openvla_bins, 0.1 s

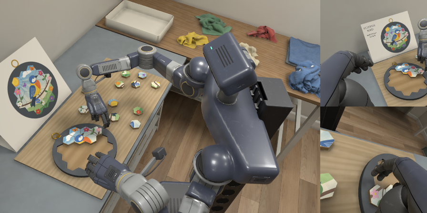R -277 56 1334, -13 66 74, 59 65 -48, 82, tips 15 -2 124, 24 95 125, 6 94 126, -10 39 63, -22 40 57. L -135 174 825, -10 21 97, 86 51 -2, 96, tips 15 12 123, 21 -106 124, 4 -106 125, -13 -107 122, -28 -104 102. Base. Camera 1122, 13 -67 -73

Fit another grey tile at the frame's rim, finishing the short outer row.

133 115 141 126 134 132 218 128 128 128 128 128 128 128 128 128 128 128 129 128 128 128 128 128 128 128 128 128 255 128 128 128 128 128 128 128 128 128 128 128 128 128 128 128 128 128 128
